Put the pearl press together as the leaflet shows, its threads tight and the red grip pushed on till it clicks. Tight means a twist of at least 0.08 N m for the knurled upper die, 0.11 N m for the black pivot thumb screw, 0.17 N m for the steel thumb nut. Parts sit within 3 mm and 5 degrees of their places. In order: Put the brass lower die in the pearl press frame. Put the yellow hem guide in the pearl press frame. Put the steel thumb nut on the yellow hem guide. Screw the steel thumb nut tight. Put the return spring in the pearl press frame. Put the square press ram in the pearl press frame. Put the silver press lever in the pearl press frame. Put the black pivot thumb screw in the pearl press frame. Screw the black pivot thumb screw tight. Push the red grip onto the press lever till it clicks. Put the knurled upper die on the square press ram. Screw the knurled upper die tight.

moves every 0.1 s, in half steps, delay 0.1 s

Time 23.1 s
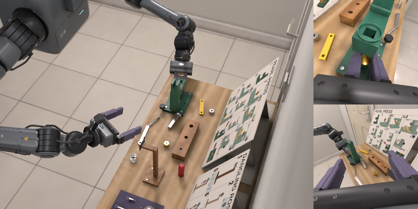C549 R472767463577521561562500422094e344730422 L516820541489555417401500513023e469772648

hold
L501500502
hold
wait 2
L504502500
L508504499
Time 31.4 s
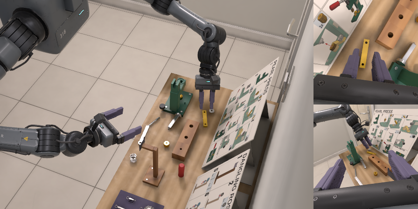C549 R472767463577521561562500422094e344730422 L543815516499587450400500502030e501753610

hold
L499504498
L500516496
L499530492
L499544485
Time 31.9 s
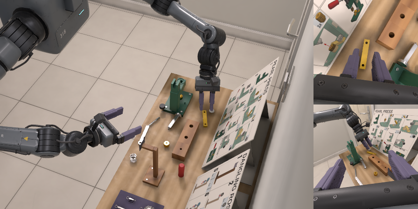C549 R472767463577521561562500422094e344730422 L543817515499587450400500502030e501753610

L499548485
L498540490
L500528496e491514488
L501522497
L499514498
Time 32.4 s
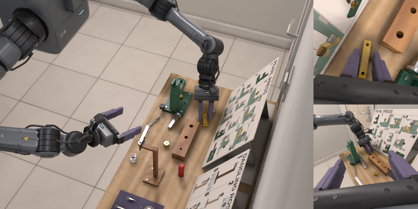C549 R472767463577521561562500422094e344730422 L543827513499587450400500502030e499756605

hold
hold
hold
L500500500500500500470
hold
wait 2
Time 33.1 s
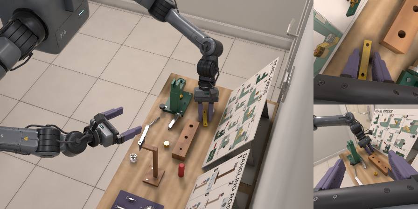C549 R472767463577521561562500422094e344730422 L543829513499587450400500502029e498757605

hold
hold
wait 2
L500486500
L500470500
L503462501
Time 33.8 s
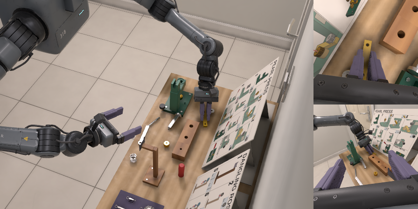C549 R472767463577521561562500422094e344730422 L543828513499587450400500502015e499757605

L500462504
L493478515
L486498531
L480514548
L478520555
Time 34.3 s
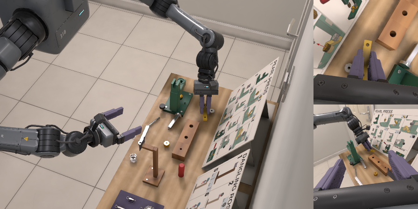C549 R472767463577521561562500422094e344730422 L541821516499587450400500502015e499756611

L485522540
L494522517
L499524503
L500524500
hold
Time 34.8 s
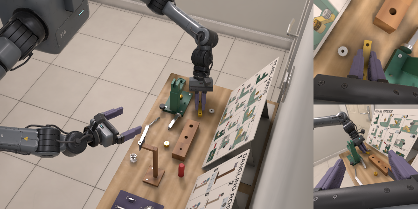C549 R472767463577521561562500422094e344730422 L538827524499587450400500502015e496759619

L498504501
hold
hold
L500500500500498500515
L500500500500498500508
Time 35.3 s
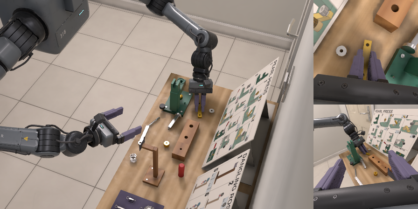C549 R472767463577521561562500422094e344730422 L538829525499587450400500502015e496760619

L500500500500500500500
hold
hold
hold
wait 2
L501488508
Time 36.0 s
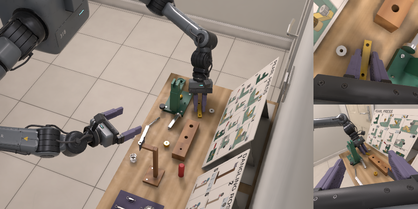C549 R472767463577521561562500422094e344730422 L538829525500587450400500501023e496760619

L502474516
L503460525
L502454529498500501507
L503458537
L503466542496502500500e492496541
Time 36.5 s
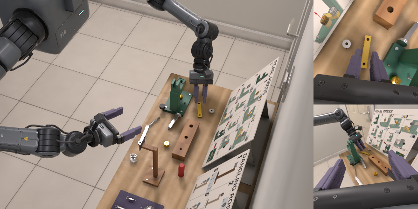C549 R472767463577521561562500422094e344730422 L538820530500586449400500501023e497757625

L499476539496500500500
L495486532496500501500
L497492516
L500498504
hold
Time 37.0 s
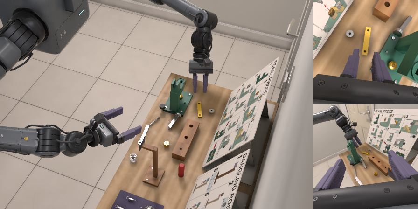C549 R472767463577521561562500422094e344730422 L538815538499585447400500501030e495756634

hold
hold
hold
L499510496
L500522494
L500538487
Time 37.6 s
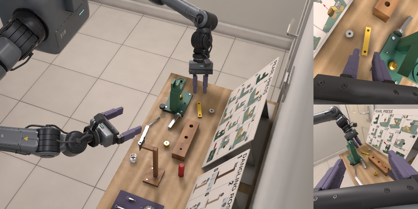C549 R472767463577521561562500422094e344730422 L538816538499585447400500501030e495757633

L501548485
L500544487
L499534492
L500524496
L501518497
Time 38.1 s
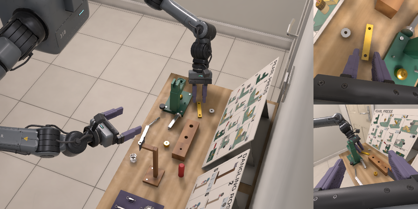C549 R472767463577521561562500422094e344730422 L538827535499585447400500501030e493760629

L499510498
hold
hold
L500500500500498500470
hold
hold
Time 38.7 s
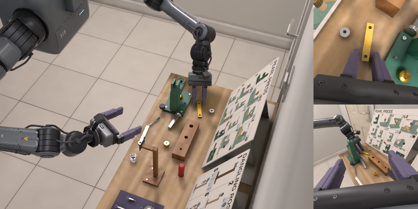C549 R472767463577521561562500422094e344730422 L538829534500585447400500501030e493761629

hold
hold
hold
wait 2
L502486499
L501470502
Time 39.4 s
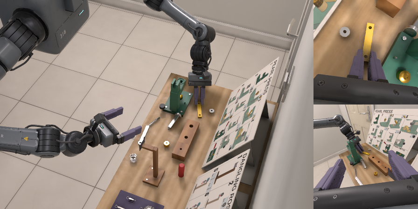C549 R472767463577521561562500422094e344730422 L538829534500585447400500501015e493761629

L500460504
L497458510500496500500
L492466524500486500500
L483480545500476500500
L474488561499462498500
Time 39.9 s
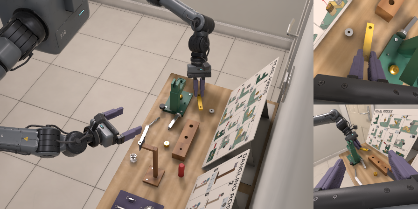C549 R472767463577521561562500422094e344730422 L537819538504585447400500493015e493758634

L470488567497450497500
L464494558496442495500e435510578
L459500543495438493500
L443504525497436493500
L426504515498436494500
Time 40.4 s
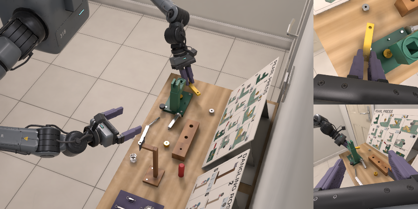C549 R472767463576521561562500422094e344730422 L527817553533583455417503445015e478761655

L412502503499440498500
L405500491498450501500e452550480
L405496476500460504500e446564458
L410494465501470508500e442572441
L435494462500478506500e452558439
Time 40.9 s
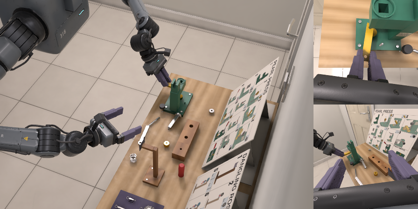C549 R472767463576521561562500422094e344730422 L502817552550583474452502413015e464772653

L464498466500484506500
L501504470500490504500
L529510470
L552510472500498500500
L555512477
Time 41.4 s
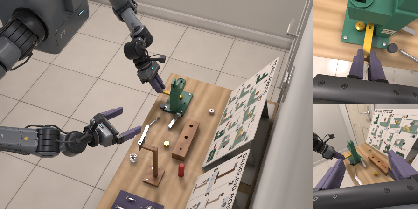C549 R472767463577521561562500422094e344730422 L500818543549585480461500408015e456783639

L542510482
L530506489
L515502494
L506500498
hold
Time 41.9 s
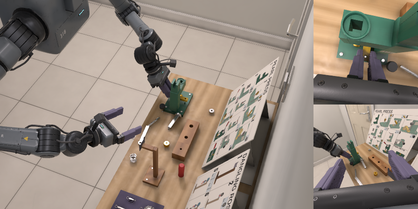C549 R472767463577521561562500422094e344730422 L509819539549585480462500408015e460784634

hold
L498506501499500498500
L497512499
L500516500
L500518500
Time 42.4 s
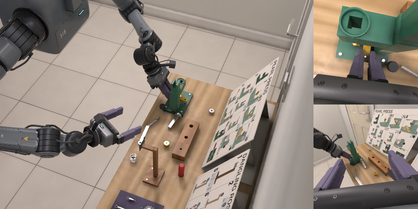C549 R472767463577521561562500422094e344730422 L509821539550584480462500408015e464782635

L500520500
L500520500
hold
hold
hold
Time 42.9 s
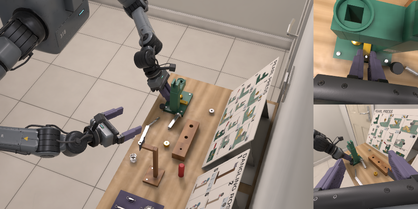C549 R472767463577521561562500422094e344730422 L509825539550584480462500407015e469778637

L500502500500500500514
L500502500500500500508
hold
hold
hold
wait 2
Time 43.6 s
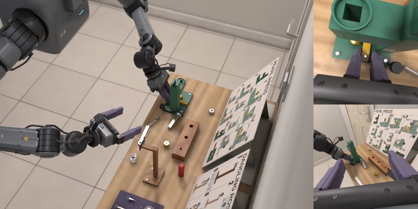C549 R472767463577521561562500422094e344730422 L508825539550584479462500408022e469778637

hold
L490492508
L477484513
L459474517
L455470521500502500500
L468474523497506499500
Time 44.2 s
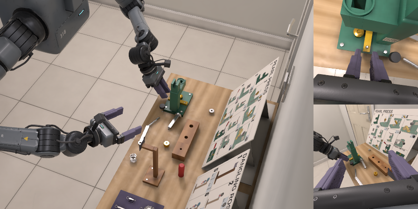C549 R472767463576521561562500422094e344730422 L502821542549584479462500408023e465779639

L493480526496508500500
L525486538492516496500
L545492545488526496500e534424592
L568488549483532496500e533408599
L578488543481536494513
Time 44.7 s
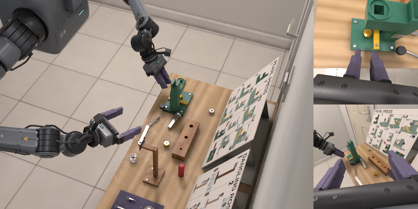C549 R472767463577521561562500422094e344730422 L506817551547581465447494415023e464771654

L586486525481538490500
L591484504482538487500
L592488478481534484500
L589494458482530481500
L580500440484526480500
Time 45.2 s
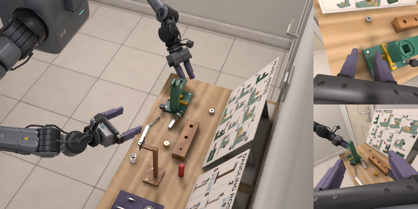C549 R472767463577521561562500422094e344730422 L530814553539568438421490439036e470757666

L573502428482524479500
L562506419481522477500
L549506420481520477500
L532506437483516483500
L519504459487510488500
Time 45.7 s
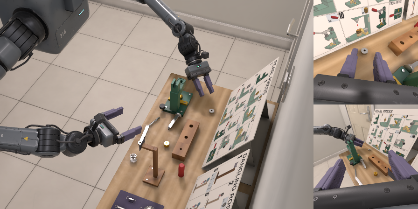C549 R472767463577521561562500422094e344730422 L547814533535548420409498459036e477766650

L508504480
hold
hold
hold
L502508495
L506518487
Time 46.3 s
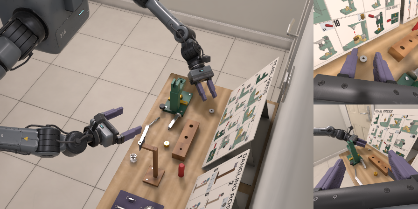C549 R472767463577521561562500422094e344730422 L548815529535544417408500461036e478768645

L509532478
L511542472
L508540476
L505528485
L504522492
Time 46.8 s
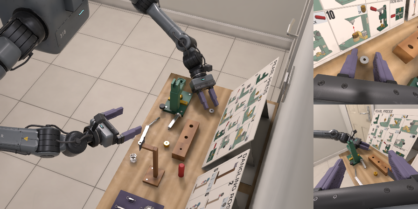C549 R472767463577521561562500422094e344730422 L551823524534544417408500462036e479771637

L502518495
L500510496
hold
hold
L501500502500500500464
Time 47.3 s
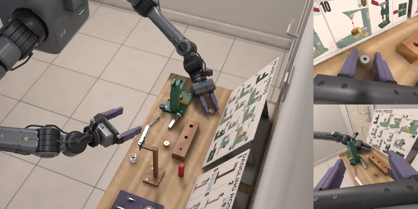C549 R472767463577521561562500422094e344730422 L551827522535544417408500461036e480772634

hold
hold
hold
hold
hold
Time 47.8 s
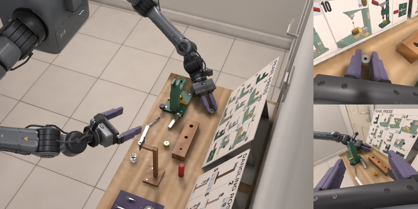C549 R472767463577521561562500422094e344730422 L551827522535544417408500461021e480772634

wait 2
L500488500
L500474500
L501462502
L498460507
L492472520
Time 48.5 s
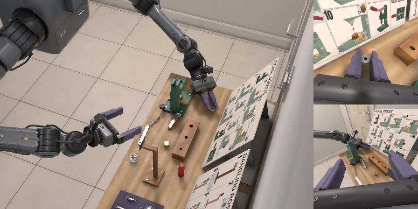C549 R472767463577521561562500422094e344730422 L551822523535544417408500461021e480771636

L486490537500502500500
L477502560e475492552
L469504576501502497500
L456506576501504497500
L444504568
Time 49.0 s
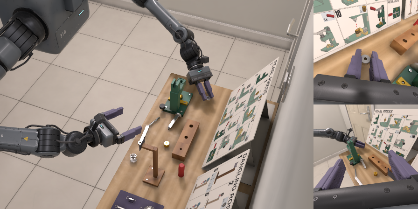C549 R472767463576521561562500422094e344730422 L546819535534544417407501462021e475767649

L428500553499502498500
L412496539501504497500
L405492527501504497500
L408488515500504500500
R500500500 L417482501498506501500
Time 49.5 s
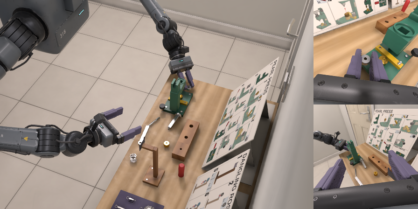C549 R472767463576521561562500422094e344730422 L525819549533545417406503465021e465760666

L429480488498506501500
L447482477499504503500
L463488469497504503500
L483502459497504503500
L499514458
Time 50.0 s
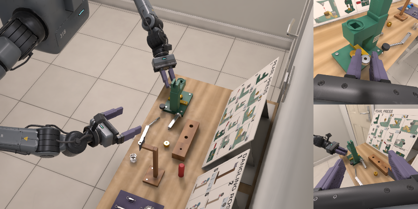C549 R472767463577521561562500422094e344730422 L508814545528544415405501469021e460758671

L506518466
L507518478
L503512490
hold
hold
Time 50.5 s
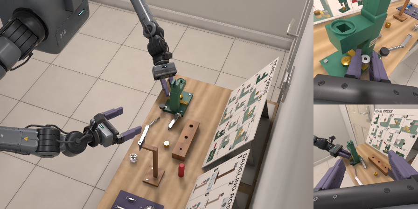C549 R472767463577521561562500422094e344730422 L509818537527543414405500470021e461765664

L501502502
L503508501
L501510502
L500510500
hold
hold
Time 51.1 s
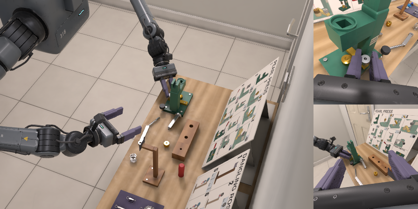C549 R472767463577521561562500422094e344730422 L509820538527544414405500470021e461765663

L500502500500500500515
L500502500500500500504
hold
L502504495
L504506492497500499500
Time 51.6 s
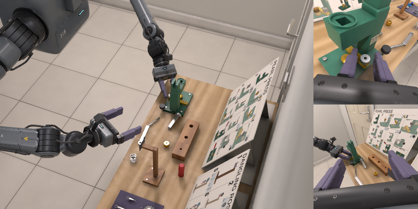C549 R472767463577521561562500422094e344730422 L509820538527543414405500470032e461766663

hold
hold
hold
hold
hold
hold
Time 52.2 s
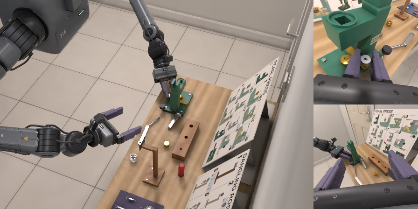C549 R472767463577521561562500422094e344730422 L509821537527542414405500470025e461767662

L500500483
L501500470
L509500479
L513500501
L501500532
